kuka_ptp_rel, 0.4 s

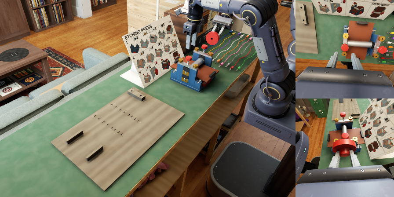R joints 18 31 25 92 20 59 -96, 494 -77 203, 0 76 -65, 100 0 0, 31. L joints -5 25 11 79 -24 83 20, 495 192 251, 0 0 -100, 0 -100 0, 41. Torso joints 529. Base. Camera -20 1146 773, 49 -59 -64, -76 -64 1

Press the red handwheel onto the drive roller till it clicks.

R: PTP_REL {A1 2.69, A2 11.08, A3 -0.59, A4 2.55, A5 -0.90, A6 -9.94, A7 -8.47}
R: GRIP(0.0)
L: PTP_REL {A1 0.00, A2 -0.07, A3 0.00, A4 0.09, A5 0.01, A6 -0.04, A7 0.01}
